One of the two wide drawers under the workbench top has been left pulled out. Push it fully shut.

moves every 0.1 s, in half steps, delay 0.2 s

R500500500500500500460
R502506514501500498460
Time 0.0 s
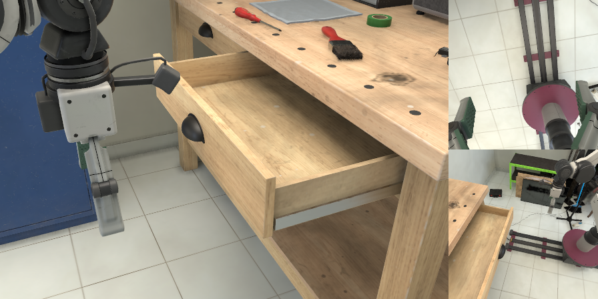C531 R465588365500600500540500408126e390451306

R506514536502500493460
R513526565505500488460
R518538591507500481460
R522546610512498476460
R526552626513498471460
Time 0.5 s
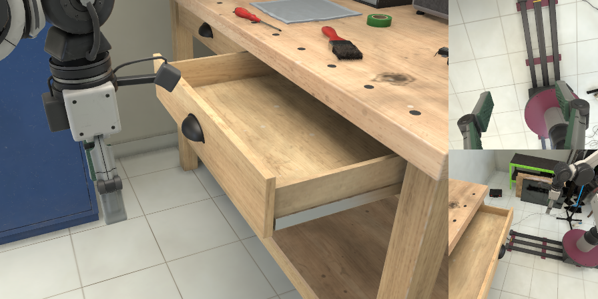C531 R467590372504600501540500408080e391452309

R529554635516498468460
R530556639517498466460
R532556641519498463471
R534556640520498461500
R537556641520498461500
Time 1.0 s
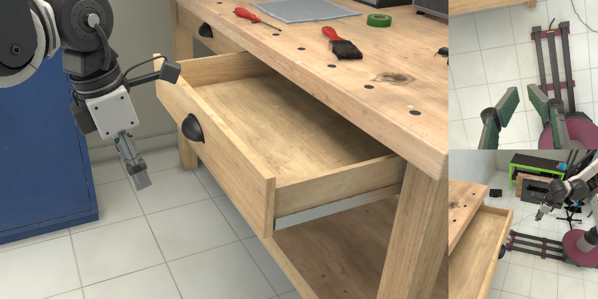C531 R472601397524597510541499409008e397459323

R541554640520498461500
R544552637520498461500
R549550632520498461500
R552546620518498461500
R555540609517498464500
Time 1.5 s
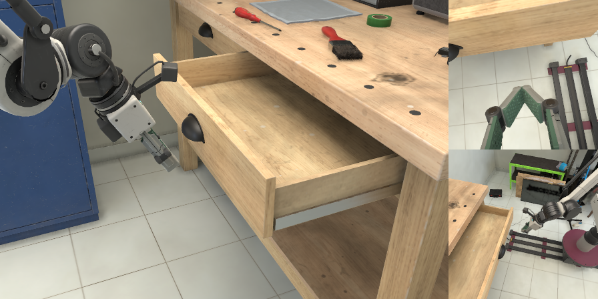C531 R481612424548585522541500409000e403472341

R559528587516498468500
R561518561514498471500
R569508545512500476500
R580504537510500478500
R595502541509498481500
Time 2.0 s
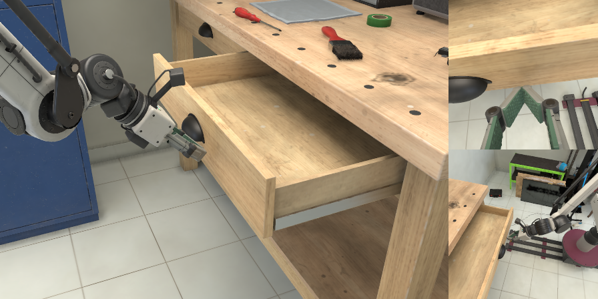C531 R492618442565570530542500409000e407487356

R614502548508498483500
R624502554506498486500
R628502554507498488500
R628502554507496488500
R628502554505496490500
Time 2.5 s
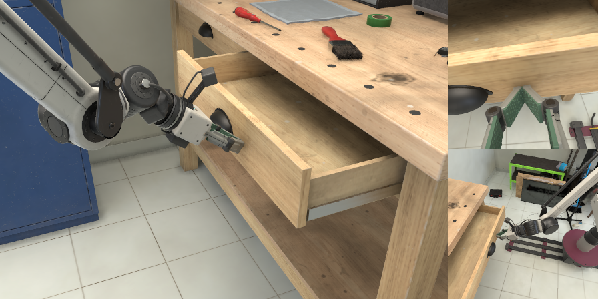C531 R512619451573560534543499410000e415498360

R628500554505496490500
R628500554506496492500
R623500552506494492500
R616500550507494494500
R604500543507494494500
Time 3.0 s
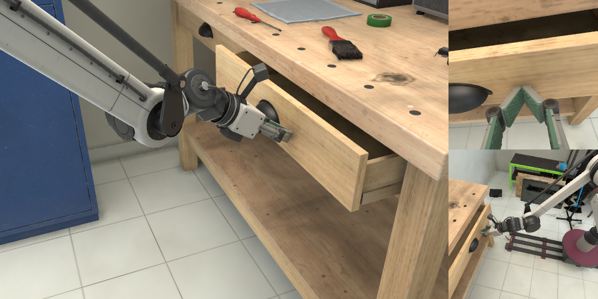C531 R537619462575553538545500411000e425513362

R590500538507494494500
R573500531505492494500
R559500525505492496500
R545500518506492498500
R533500513506494498500
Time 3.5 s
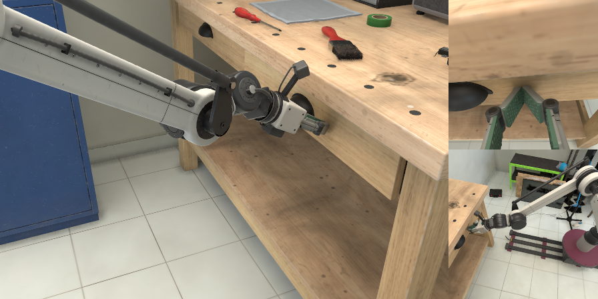C531 R556619470575549544549501413000e433530362

R521500508
hold
R517500510502498499500
hold
hold
hold
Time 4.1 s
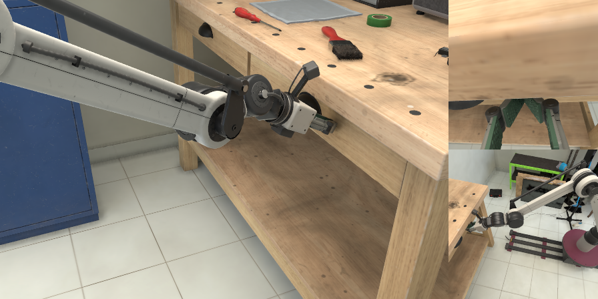C531 R559619471574548547552503414000e435534361

R496500499
R472500489
R441498475
R410496464502498499540
R390488453502500499540
R381482447500500500540
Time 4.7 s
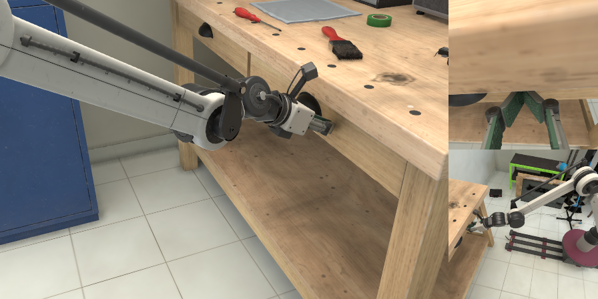C531 R557619470574547547552504415000e435531361

R381476447498500501540
R387474449498500501540
R405476459498500501540
R426480467500500500540
R454486478500500500540
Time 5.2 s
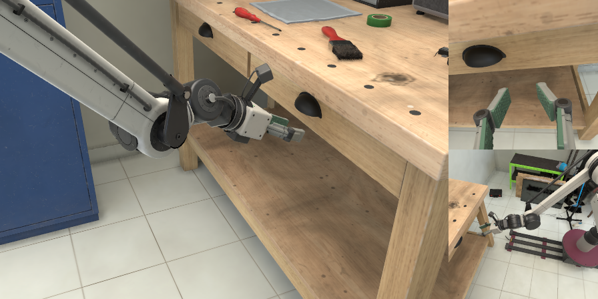C531 R534615461574547548553504415047e426511359

R476492488501500502540
R490496495498500501536
hold
hold
hold
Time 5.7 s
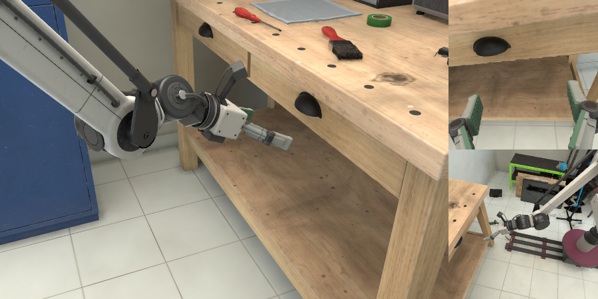C531 R525613456574547548553504415119e422503358

hold
hold
hold
hold
hold
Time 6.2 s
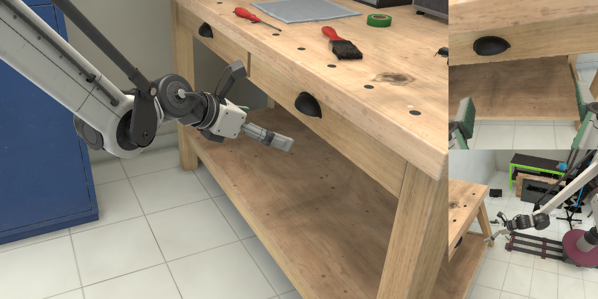C531 R525613456574547548553503415126e422503358

hold
hold
hold
hold
hold
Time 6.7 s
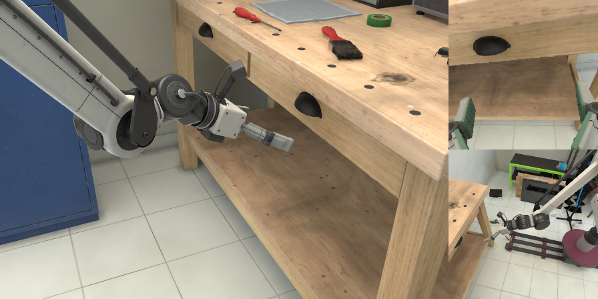C531 R525613456574547548553503415126e422503358

done
